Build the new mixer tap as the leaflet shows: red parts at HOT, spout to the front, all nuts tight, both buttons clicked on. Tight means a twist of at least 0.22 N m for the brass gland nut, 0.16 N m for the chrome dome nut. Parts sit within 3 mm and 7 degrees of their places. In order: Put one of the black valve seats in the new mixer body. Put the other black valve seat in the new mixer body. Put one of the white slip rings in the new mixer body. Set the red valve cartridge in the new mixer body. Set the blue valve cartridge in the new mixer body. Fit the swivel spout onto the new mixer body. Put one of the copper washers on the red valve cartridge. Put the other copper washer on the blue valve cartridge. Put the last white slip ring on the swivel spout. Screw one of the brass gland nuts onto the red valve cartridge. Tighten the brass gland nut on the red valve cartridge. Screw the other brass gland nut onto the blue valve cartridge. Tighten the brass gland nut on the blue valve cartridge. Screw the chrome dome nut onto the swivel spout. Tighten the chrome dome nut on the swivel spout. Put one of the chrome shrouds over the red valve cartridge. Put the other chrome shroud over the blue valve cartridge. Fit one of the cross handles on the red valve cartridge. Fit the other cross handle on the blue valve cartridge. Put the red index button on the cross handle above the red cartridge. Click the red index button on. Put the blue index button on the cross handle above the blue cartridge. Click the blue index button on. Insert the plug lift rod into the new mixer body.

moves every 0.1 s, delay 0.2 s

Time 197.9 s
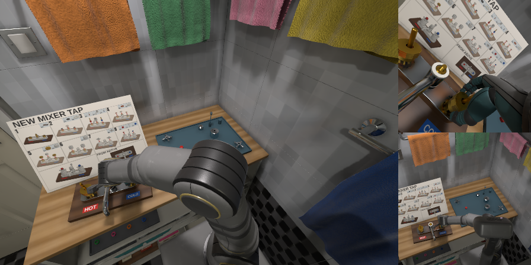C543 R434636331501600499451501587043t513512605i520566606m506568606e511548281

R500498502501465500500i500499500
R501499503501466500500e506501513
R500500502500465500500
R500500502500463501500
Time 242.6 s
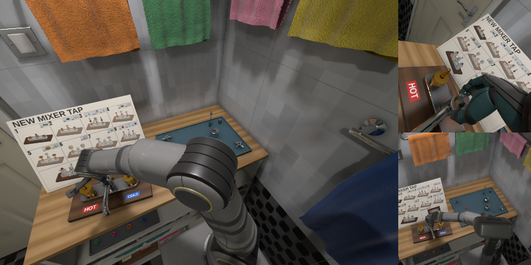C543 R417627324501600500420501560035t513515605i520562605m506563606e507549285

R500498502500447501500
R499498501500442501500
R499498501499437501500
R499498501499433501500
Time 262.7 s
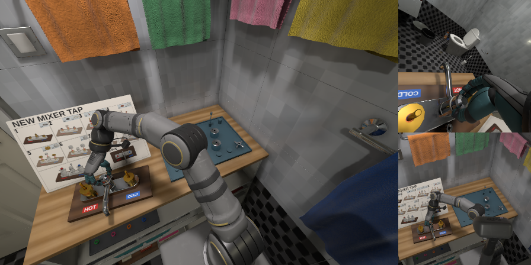C543 R416626325500600500442500418028t512517605i520558605m505558606e496564310

R501499501500567500500t503527492i498489497m499489496
R501499501500570500500t504525492m499489496
R501499501500566501500t504525492i499489497m499488496
R501499501500560501500
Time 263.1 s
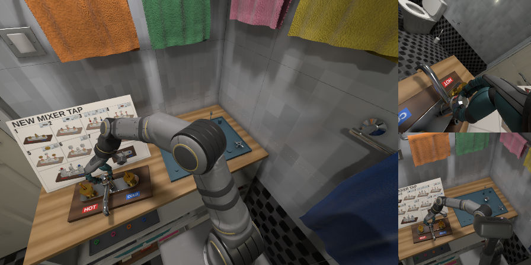C543 R416627325501600500407501464024t512520604i520557605m505557605e503556302

R501500500500555501500
R501500499500553500500e496494466
R500500499500552500500
R500500499500555500500
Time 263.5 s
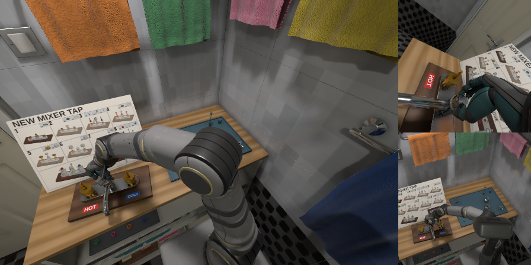C543 R417627325501600499407501537023t512521604i521557605m504557605e507549286

R500499500501560500500
R500499500502566500500t505523492i497487496m500487495e468511477
R500499501502570499500
R500499501502571499500
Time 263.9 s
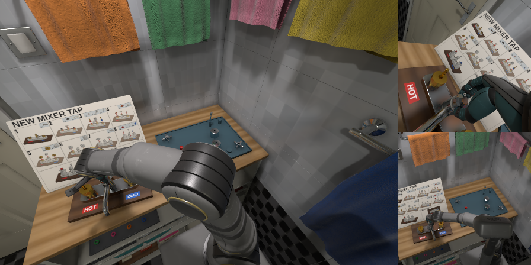C543 R417627325500600498439502580023t511522604i521557605m504558605e503550280

R500499501502572499500
R500499500501560499500
R500499500501539499500
hold
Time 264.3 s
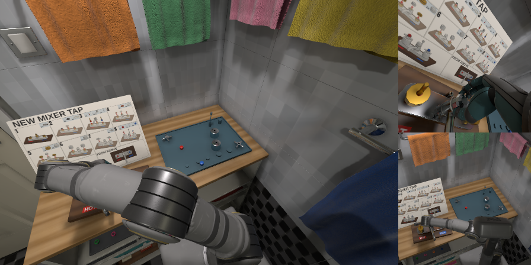C543 R417627325499600500521501598024t512521604i520557605m504557605e486559275

hold
hold
Rt504521493i498489497m501490496
Rt503513497i499493499m501494498
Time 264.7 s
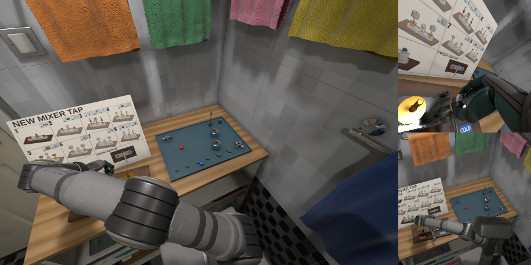C543 R417627325500600500537500593024t512521604i520557605m504557605e482562274

R500499500500497500500t501504499i500498499m500498499
R500499500500491500500t500499500i500500499m499500500
R500499501500473500500t500499500i500501500m499500500
R501499501500455500500t500498500i500501500m500501500
R501499500500441500500t500498500i500502500m500502500
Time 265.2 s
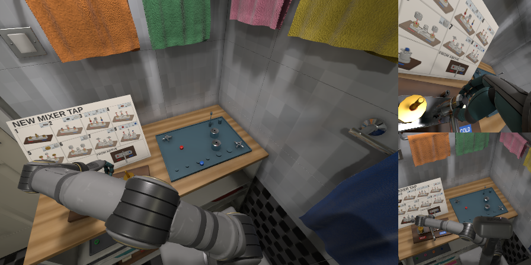C543 R416627325500600500532500595027t512519604i520559605m504558606e483561274

R502500500500435500500t500497500i500503500m500503500
R501500500500434500500i500502500
R501500500500435500500m501502500
R501499500500440501500
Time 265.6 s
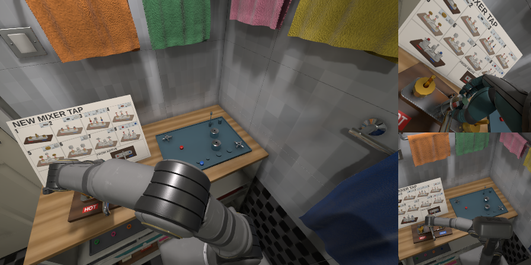C543 R416627325500600499462501592033t512516605i520561605m504561606e498552277

R501498501500445501500t500501500
R501498502500449501500
R500498503500449501500
R500499503500449501500
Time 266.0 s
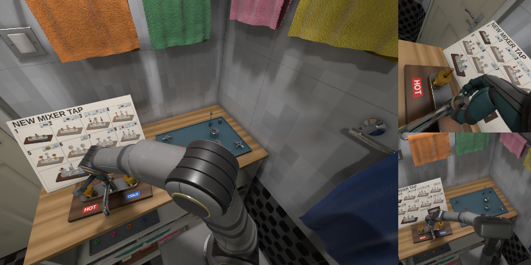C543 R417627324501600499418501557034t512516605i520562605m505562606e505549281

R499498502500445501500
R499498501499440501500
R499498500499435501500
R499499500499433501500
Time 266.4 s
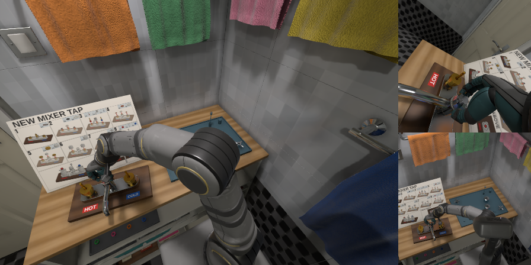C543 R417627325502600501400502495033t512516605i520562605m505562606e505551292

R500499501499432501500
R500500501499432501500
R501500501499445501500
R502501501499466500500m501500500
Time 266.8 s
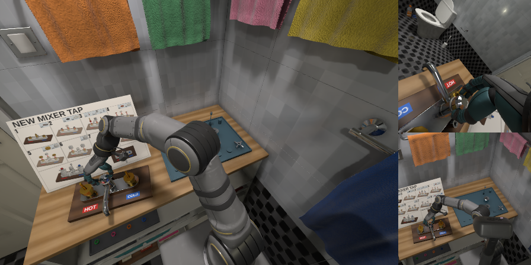C543 R416626324501600500424501436033t512516605i520562605m505562606e500557302

R502500501
hold
hold
hold
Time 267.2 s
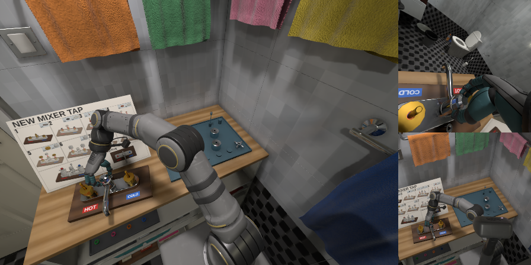C543 R417627325500600500454500411033t512516605i520562605m505562606e492567310

R501500500500501500500t500504500i500497500m500496499
R501500500500504500500t500505500i500496500m500494499
R501499500500516500500t500505500i500496500m500494500
R500499500500530500500t501500500i500496500m500495500
R501499500500547500500t501506499i499498500m500499500
